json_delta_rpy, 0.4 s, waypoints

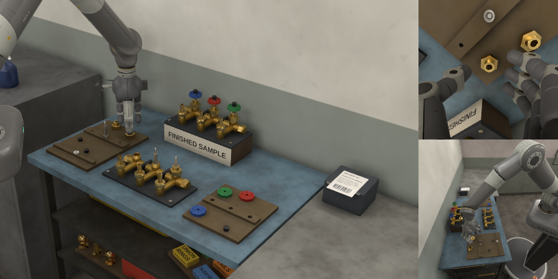R 474 402 69, 0 0 -100, 11 99 0, 54, tips 0 -39 176, 30 37 178, 0 38 178, -30 37 178. Base. Camera 324 -1283 917, 22 85 -48, 97 -24 2

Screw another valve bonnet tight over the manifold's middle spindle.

{"arm": {"position": {"x": 1.0, "y": 0.7, "z": -20.2}, "rotation": {"roll": 0.0, "pitch": 0.0, "yaw": -1.5}, "grip": 0.22, "thumb": {"thumb_x": 0.0, "thumb_y": 12.0, "thumb_z": 0.0}, "index": {"index_x": 0.0, "index_y": -12.0, "index_z": 0.0}, "middle": {"middle_x": 0.0, "middle_y": -12.0, "middle_z": 0.0}, "ring": {"ring_x": 0.0, "ring_y": -12.0, "ring_z": 0.0}}, "base": {"forward": -0.1, "left": 0.0, "turn_left": 0.0}}
